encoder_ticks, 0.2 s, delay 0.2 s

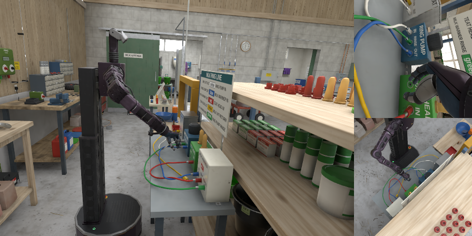R joints 48 77 -91 99 -2 -13 41, 459 -369 955, 39 -34 -86, 71 71 4, 28, tips 13 19 105, 20 60 106, 5 60 105, -8 34 56, -18 33 50. Torso joints 838. Base. Camera 294 -1529 1431, 13 96 -24, 99 -12 6
2595,2919,1017,3171,2025,1897,2514,28,13,19,105,20,60,106,5,60,105,-8,34,56,-18,33,50,838,0,0,2048

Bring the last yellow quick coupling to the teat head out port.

2452,2939,1184,3007,1989,1996,2678,28,13,19,105,20,60,105,5,60,106,-8,34,55,-18,33,50,838,0,0,2048
